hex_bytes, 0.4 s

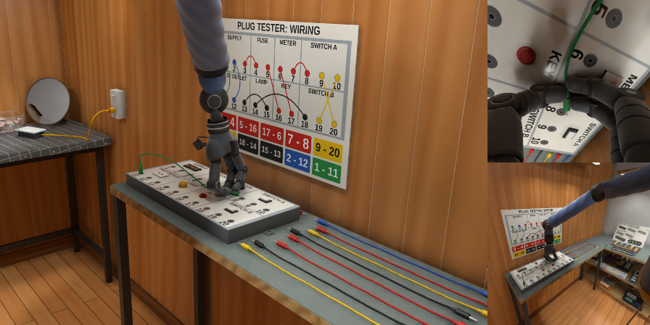R -34 503 1317, 16 99 -1, 50 -7 86, 0, tips 0 -14 158, 15 6 159, -15 12 160. Base. Camera 546, 0 30 95, 100 -1 0

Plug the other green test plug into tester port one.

7E880E758800800800FFF800800800800800800800800800800800800
